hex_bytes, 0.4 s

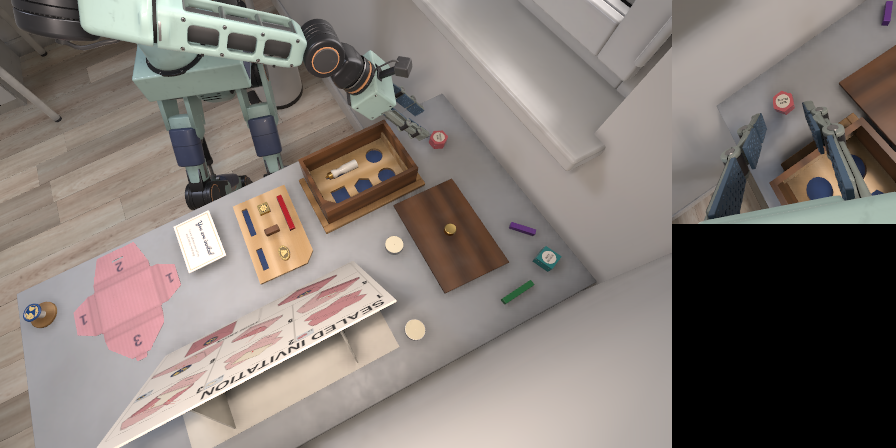R 110 647 506, 63 78 7, 8 3 -100, 52. Base. Camera 748, -9 92 39, 100 9 0

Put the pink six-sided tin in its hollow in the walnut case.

81179FA2274D7C887A9FF800800800
